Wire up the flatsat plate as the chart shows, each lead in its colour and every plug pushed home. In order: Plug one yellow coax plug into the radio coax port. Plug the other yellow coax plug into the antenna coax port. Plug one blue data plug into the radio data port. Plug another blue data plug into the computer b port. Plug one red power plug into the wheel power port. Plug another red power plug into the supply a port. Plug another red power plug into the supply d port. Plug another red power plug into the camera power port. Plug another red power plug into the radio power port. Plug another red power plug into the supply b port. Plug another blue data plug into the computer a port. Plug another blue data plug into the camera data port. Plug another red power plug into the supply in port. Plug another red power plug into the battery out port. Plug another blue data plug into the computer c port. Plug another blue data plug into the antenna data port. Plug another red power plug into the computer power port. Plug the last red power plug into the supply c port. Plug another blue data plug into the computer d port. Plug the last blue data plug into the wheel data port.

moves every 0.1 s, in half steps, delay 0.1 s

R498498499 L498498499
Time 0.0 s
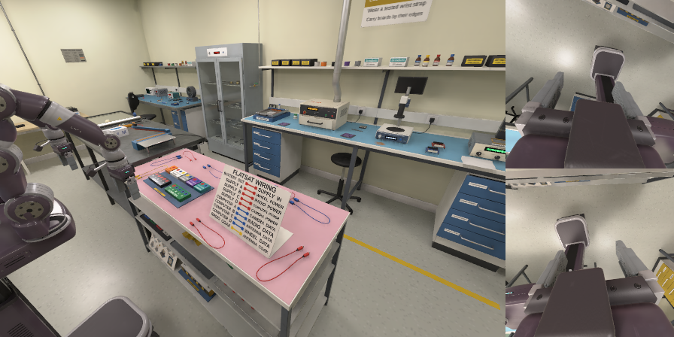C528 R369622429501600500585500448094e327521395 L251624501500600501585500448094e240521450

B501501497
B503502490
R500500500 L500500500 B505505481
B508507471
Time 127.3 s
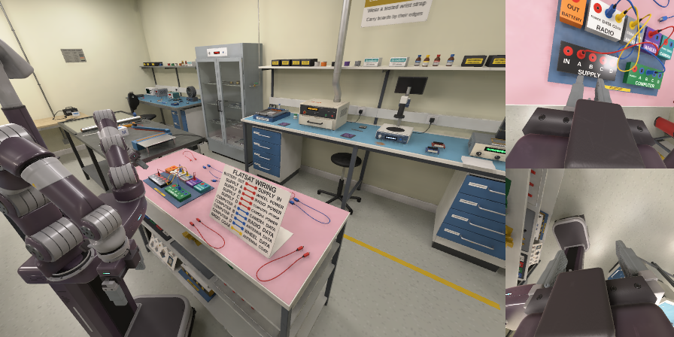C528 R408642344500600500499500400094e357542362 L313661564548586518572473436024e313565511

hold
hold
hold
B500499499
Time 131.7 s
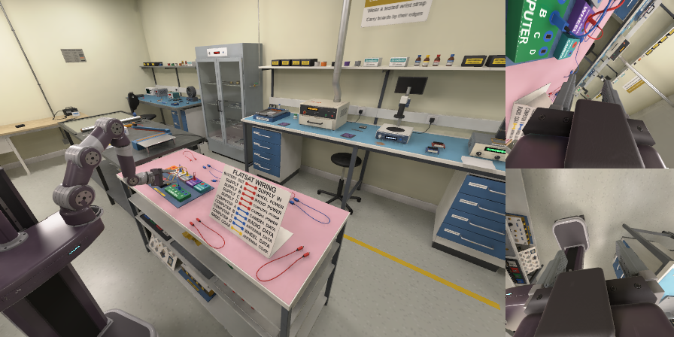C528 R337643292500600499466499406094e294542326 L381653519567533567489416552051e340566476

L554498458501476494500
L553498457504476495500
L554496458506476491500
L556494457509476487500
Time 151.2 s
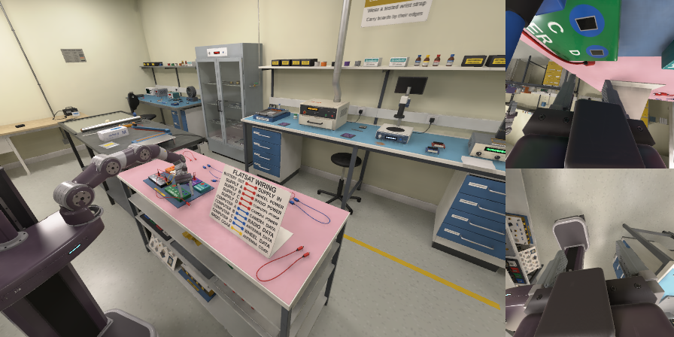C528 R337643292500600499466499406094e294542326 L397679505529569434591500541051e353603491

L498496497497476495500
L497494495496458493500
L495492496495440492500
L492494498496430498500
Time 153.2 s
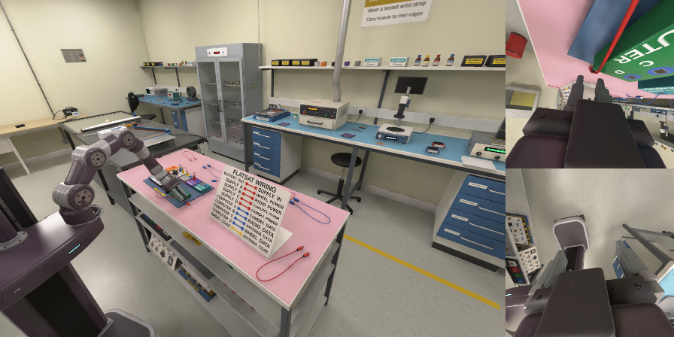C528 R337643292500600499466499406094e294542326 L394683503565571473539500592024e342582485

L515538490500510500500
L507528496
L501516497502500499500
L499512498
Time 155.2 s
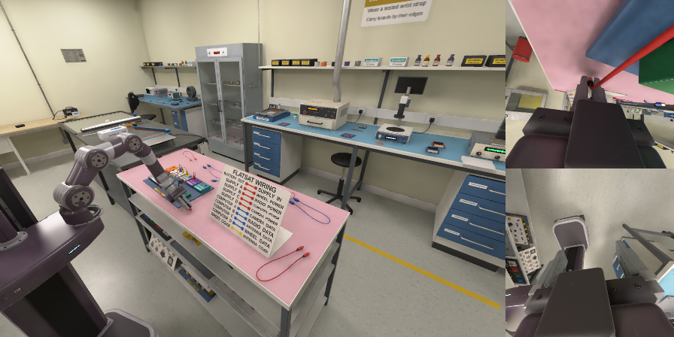C528 R337643292500600499466499406094e294542326 L404689488563571470543500590011e351586481

L502504492500500500520
hold
hold
hold
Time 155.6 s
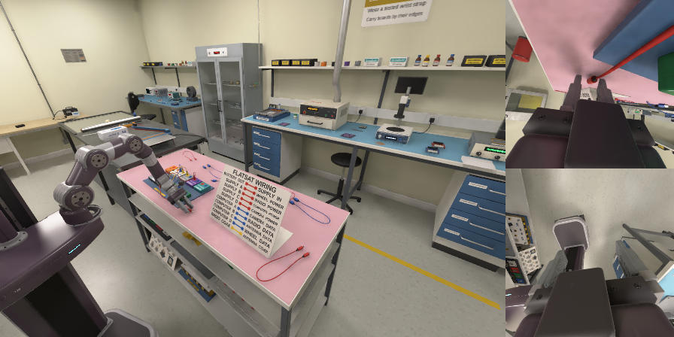C528 R337643292500600499466499406094e294542326 L404690487563571469543500590031e353586480

L497496499500500500506
L493482500
L489466502500500500505
L486462504
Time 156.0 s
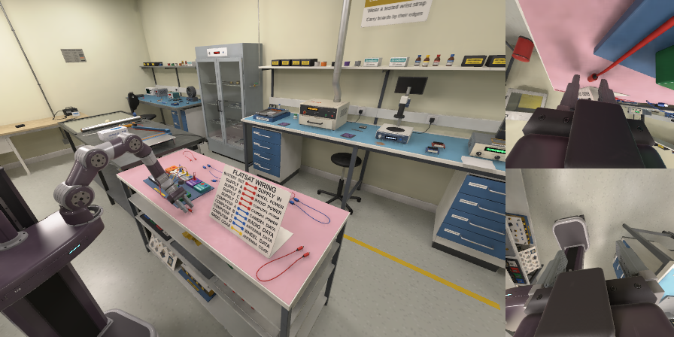C528 R337643292500600499466499406094e294542326 L404688487563571470543500590042e352585480

L484466505
L489480505
hold
L499498498
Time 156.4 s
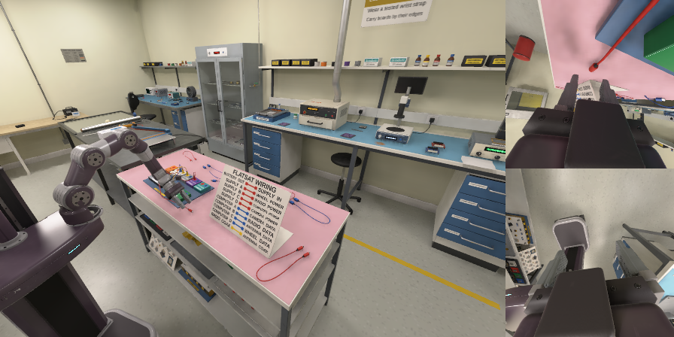C528 R337643292500600499466499406094e294542326 L401682488563571470543500590042e349580479

hold
L499498498502504499482
L503506501501514497500
L508516502499524498500
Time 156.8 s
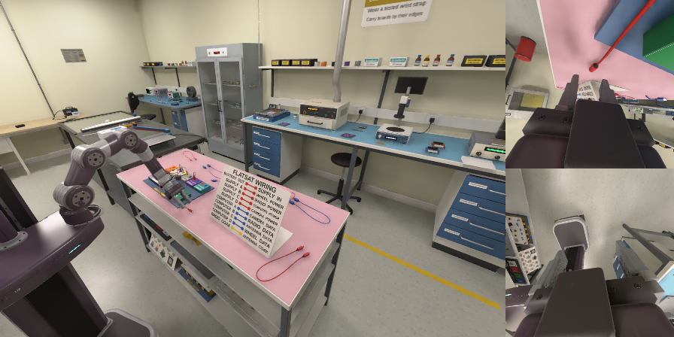C528 R337643292500600499466499406094e294542326 L401682488563571468545499589026e349580479

L510526501500526500500
L509532499500520500500
L506528498500510500500
L502520496
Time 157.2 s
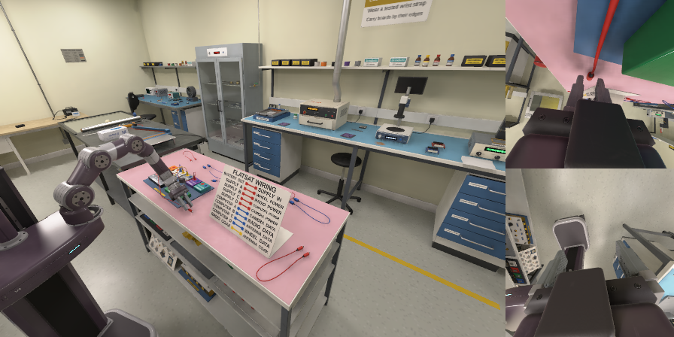C528 R337643292500600499466499406094e294542326 L403689489557571458559500581024e352587483

L498512497
L499506498
hold
L499504498500500500500
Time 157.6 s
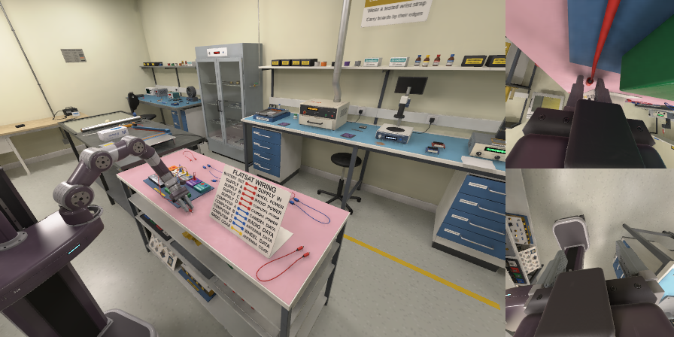C528 R337643292500600499466500406094e294542326 L404691488557570458560500580024e353590484

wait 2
L501500497
L504498495
hold
L501496494500500500476
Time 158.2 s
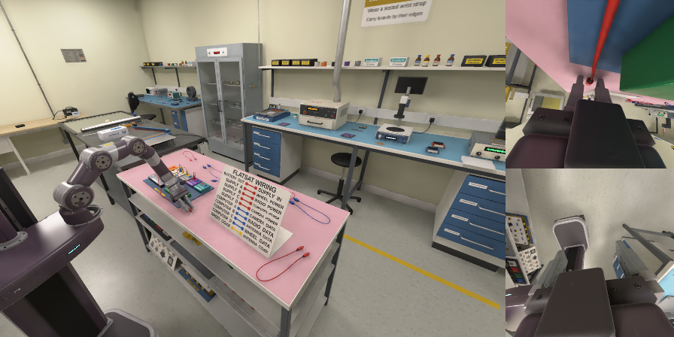C528 R337643292500600499466499406094e294542326 L404691488557570458560499580024e353590484

hold
L499498498
hold
L497496499
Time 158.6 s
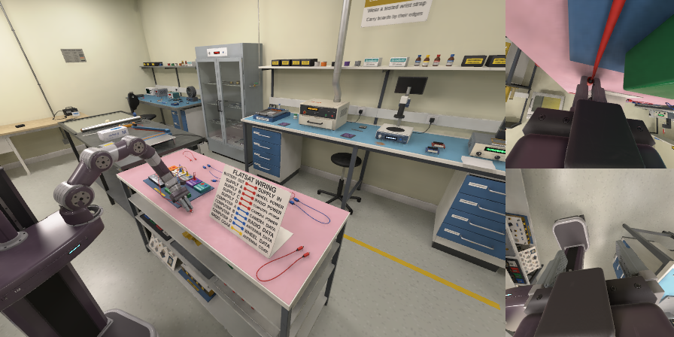C528 R337643292500600499466499406094e294542326 L404691488557570458560500580011e354590483

L499486498
L499474498
L500454500498494501500
L501442502494486502500
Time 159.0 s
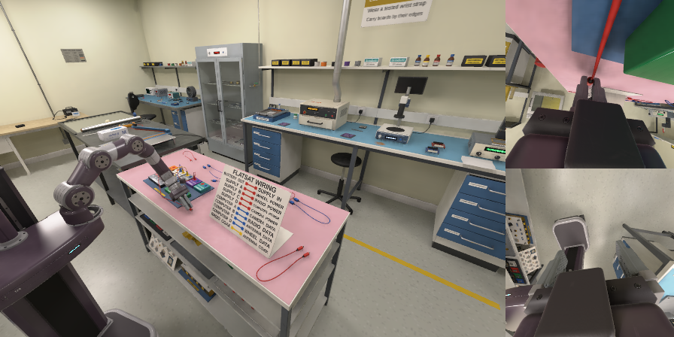C528 R337643292500600499466499406094e294542326 L404687488557570458559500581011e353588483

L503440508484468501500
L506446513477448501500
L507454519469432501500
L507458522467426500500
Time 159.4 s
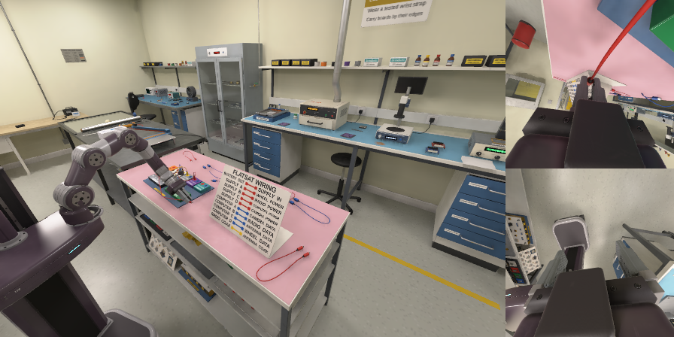C528 R337643292500600499466499406094e294542326 L405675490568566468533511594011e349579479

L505460523467426500500
L505462523467426500500
L503462524468428499500
L502462522470432498500
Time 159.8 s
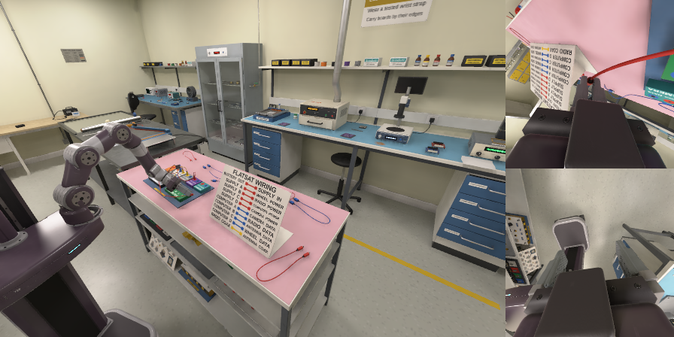C528 R337643292500600499466499406094e294542326 L407667495579561493480536591011e346571474

L501462523472434497500
L501462523471436495500
L500464526471438492500
L501466528475438490500
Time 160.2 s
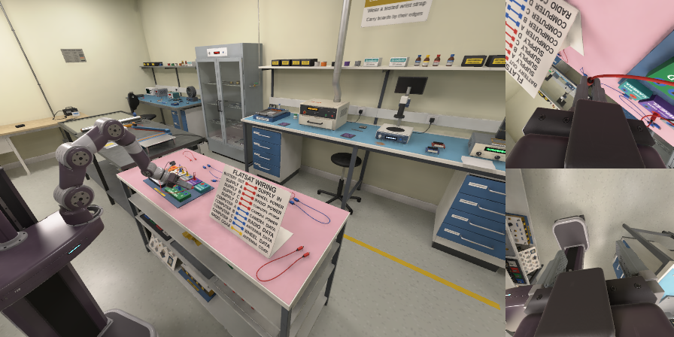C528 R337643292500600499466499406094e294542326 L407659501579559518444556562011e345564466

L502476532474438488500
L500484538473438487500
L501492542473438484500
L500496545475438483500
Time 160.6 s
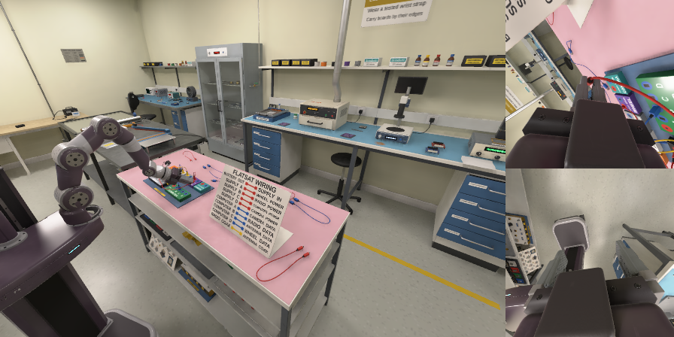C528 R337643292500600499466499406094e294542326 L407655508571558540432571519011e346561460

L500498545474438481500
L500498545474438478500
L500498545474436474500
L499498543474436471500
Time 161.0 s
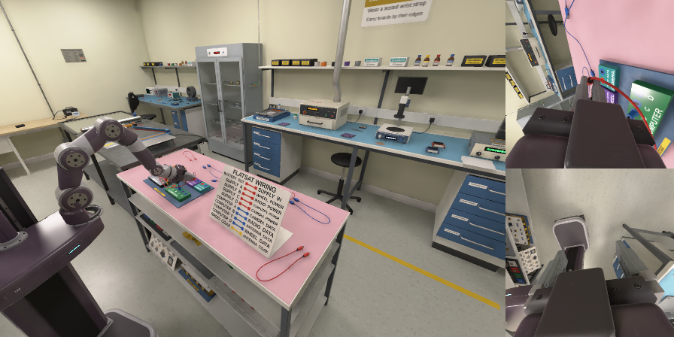C528 R337643292500600499466499406094e294542326 L408655518558558558445580474011e350562459

L501498542477436467500
L499498543476436466500
L499498543475436461500
L501498542476436458500
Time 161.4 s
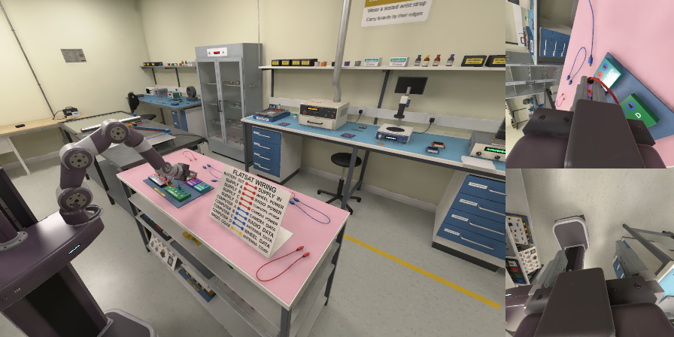C528 R337643292500600499466499406094e294542326 L408655527542558570487580441011e355564459

L500500540476436456500
L500500540477436453500
L500504538476436451500
L501510535475436450500
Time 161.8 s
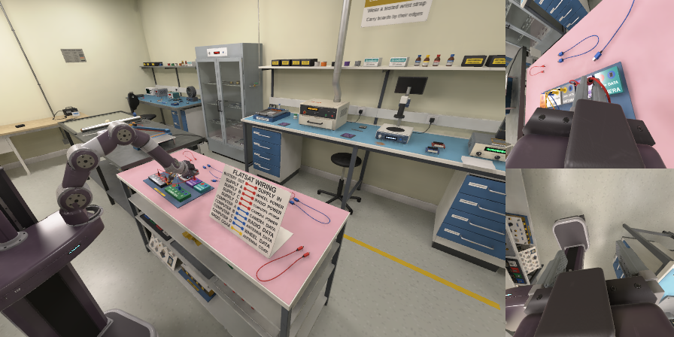C528 R337643292500600499466500406094e294542326 L408656536527560575542562434011e359567461

L500516533474436448500
L499518532474436445500
L499522529476440447500
L501528523479446452500
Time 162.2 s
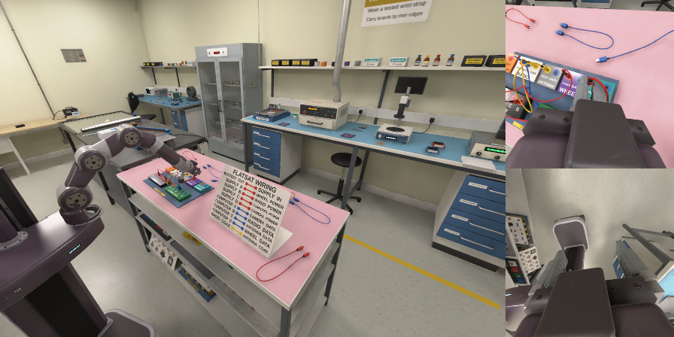C528 R337643292500600499466500406094e294542326 L408660543517567573587525457011e363572466

L501540516486462466500
L498548508492478479500
L499544503496490490500
L499534498
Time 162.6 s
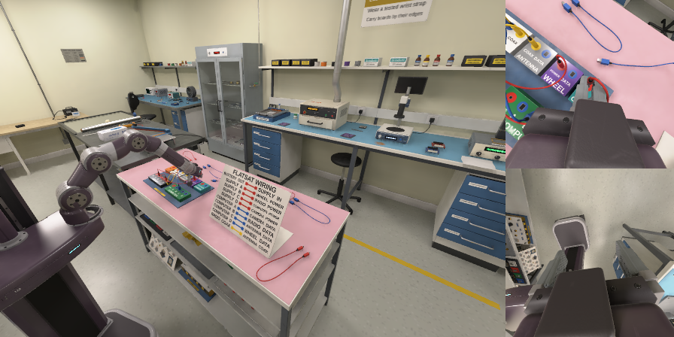C528 R337643292500600499466499406094e294542326 L409669546515571569598500479011e365579470

L499520498
L498508497
hold
hold
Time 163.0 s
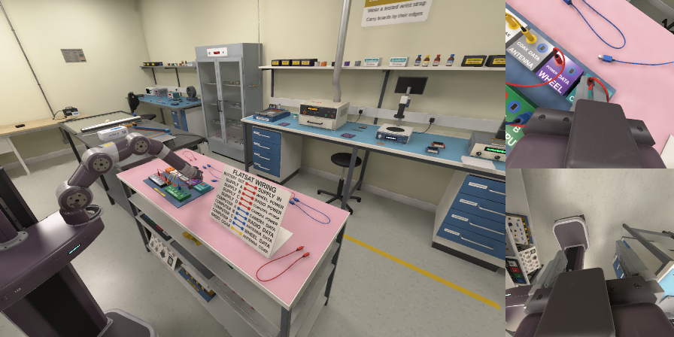C528 R337643292500600499466499406094e294542326 L409673546515570569598500479011e366583471

L497498499
hold
hold
L502506499
L503516498
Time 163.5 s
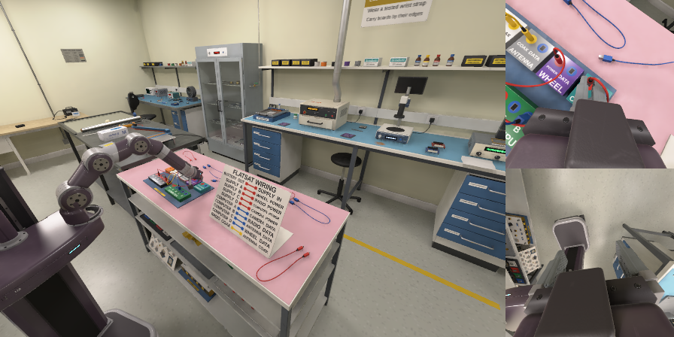C528 R337643292500600499466499406094e294542326 L409673546515570569598500479011e366584471

L502518496
L501516497
L499510498
L497508499
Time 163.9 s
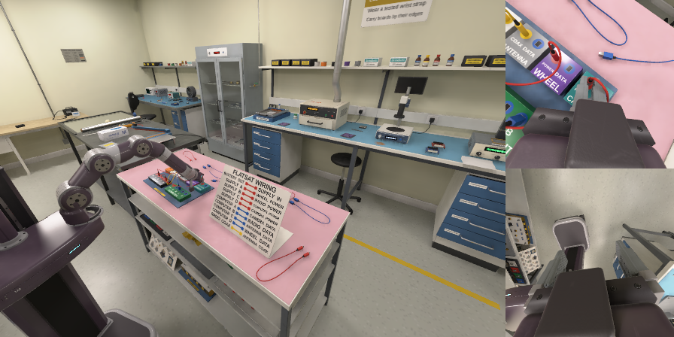C528 R337643292500600499466499406094e294542326 L410678546515571569598500479011e367587472

L497508499
L499510498
hold
hold
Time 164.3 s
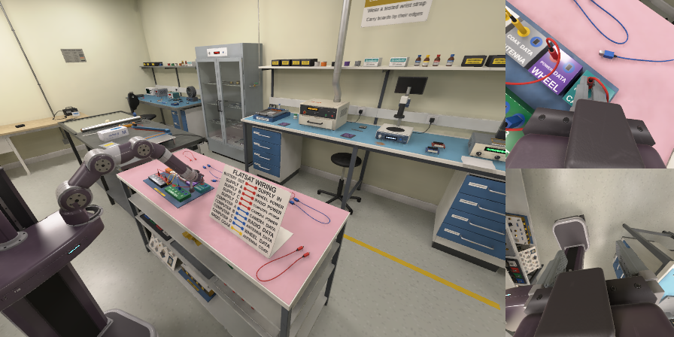C528 R337643292500600499466499406094e294542326 L410679546515570570598500479011e368588472

L496504498499500498500
hold
hold
L497508499
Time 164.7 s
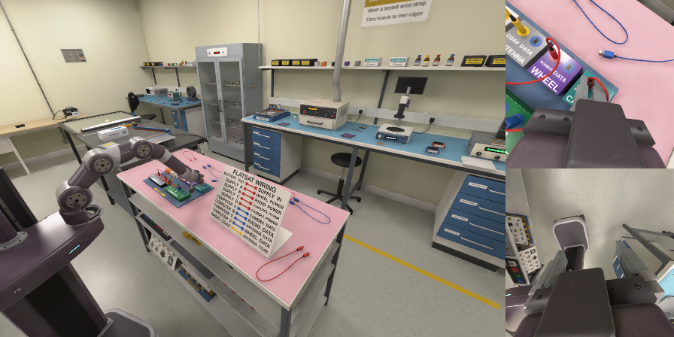C528 R337643292500600499466499406094e294542326 L410679546516570570598499479011e368589472

L497512499
L497516499
L497520499
hold
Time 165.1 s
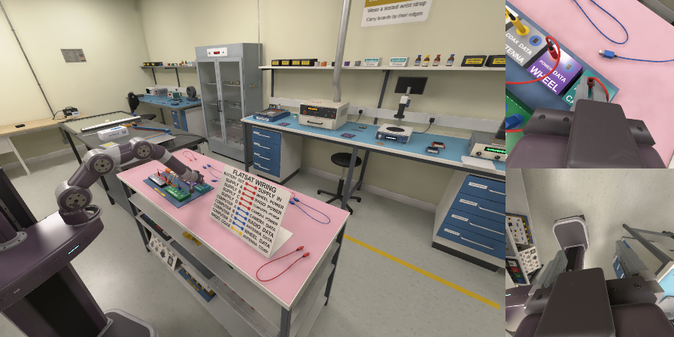C528 R337643292500600500466500406094e294542326 L410680546516569570598499479011e368590472

L497512499
hold
hold
L496506498
L496502498497500502515
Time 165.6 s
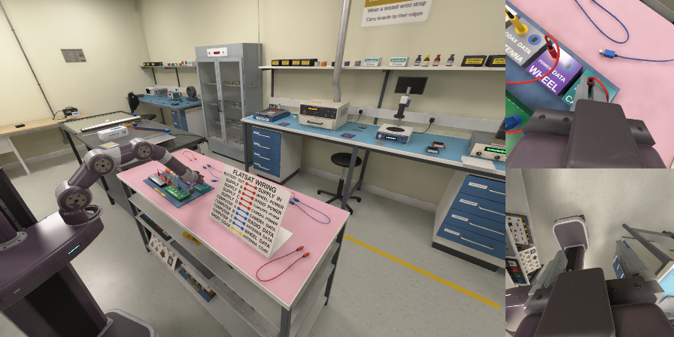C528 R337643292500600500466500406094e294542326 L410681546516569570598499479011e368590473

L496502498497500502513
L499500498
hold
L498494497
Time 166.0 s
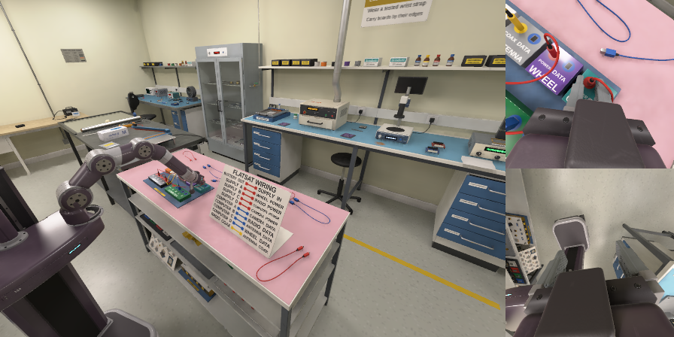C528 R337643292500600499466499406094e294542326 L410681547515571569598500479024e368590473

L496488490
L495480482
L492466469
L489454457
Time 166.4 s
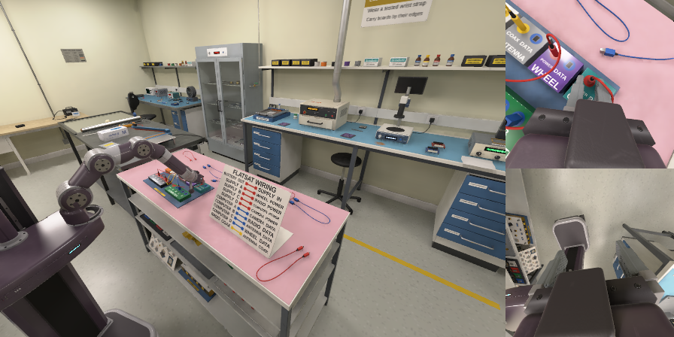C528 R337643292500600499466499406094e294542326 L409680545515571569598500479024e368588472

L488446448
L489444445
L488442448
L487438454500500500500
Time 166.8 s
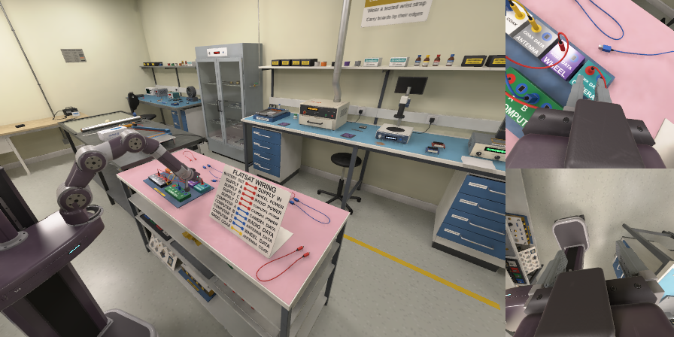C528 R337643292500600499466499406094e294542326 L407669535515570569598500479024e365576465

L487426465
L487414473500502500500
L485408476
L480406477498502501500
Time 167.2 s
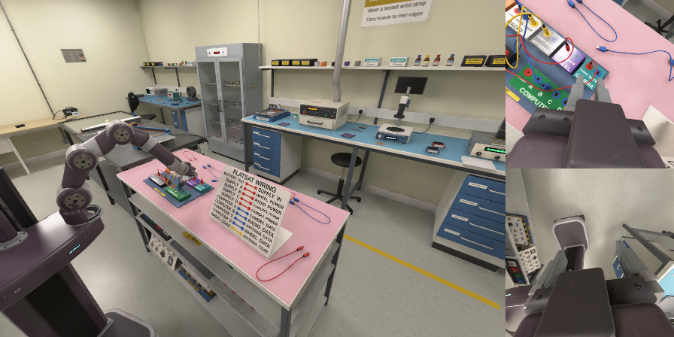C528 R337643292500600499466499406094e294542326 L405654527516570569597499478024e359563457

L468418466498504501500
L457432451
L448444441501502502500
L445456440501502502500
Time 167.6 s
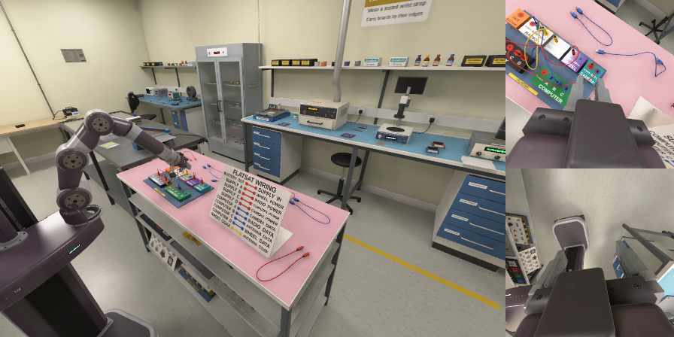C528 R337643292500600499466499406094e294542326 L399637520518570569597499475024e348551447

L457470451
L471480469498500501500
L486490485498500501500
L495498496
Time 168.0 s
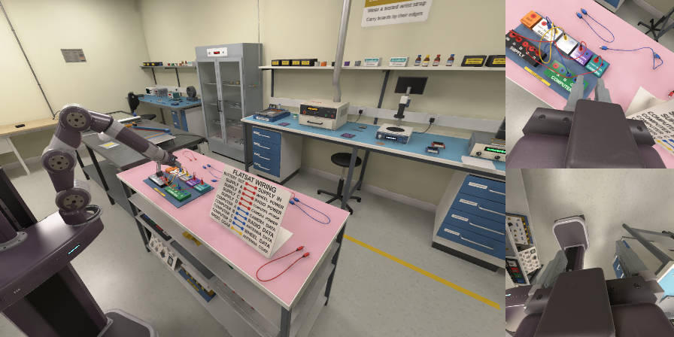C528 R337643292500600499466499406094e294542326 L390630509519570569596500474024e338544438

L497500499
hold
hold
hold
B503500500
